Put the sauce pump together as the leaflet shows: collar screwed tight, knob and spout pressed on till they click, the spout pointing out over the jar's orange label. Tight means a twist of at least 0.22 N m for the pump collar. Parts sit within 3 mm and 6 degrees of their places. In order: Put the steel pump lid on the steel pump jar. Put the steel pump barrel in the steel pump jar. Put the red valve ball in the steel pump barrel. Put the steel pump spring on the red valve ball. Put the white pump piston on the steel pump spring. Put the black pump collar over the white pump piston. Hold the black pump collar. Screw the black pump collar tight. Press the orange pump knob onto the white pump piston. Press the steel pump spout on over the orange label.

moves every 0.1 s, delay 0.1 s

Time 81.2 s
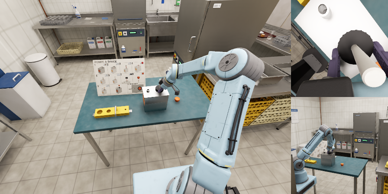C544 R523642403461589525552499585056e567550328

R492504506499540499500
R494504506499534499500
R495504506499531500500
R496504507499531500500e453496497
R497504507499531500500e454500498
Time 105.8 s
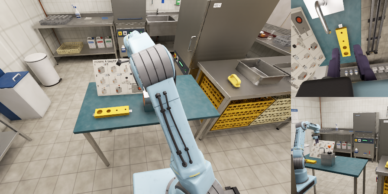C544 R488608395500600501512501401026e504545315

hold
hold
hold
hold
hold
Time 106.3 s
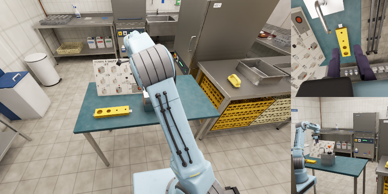C544 R488608395500600501512501401026e504545315

hold
hold
hold
hold
hold
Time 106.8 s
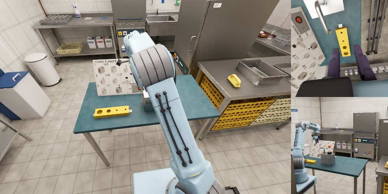C544 R488608395500600501512501401026e504545315

done
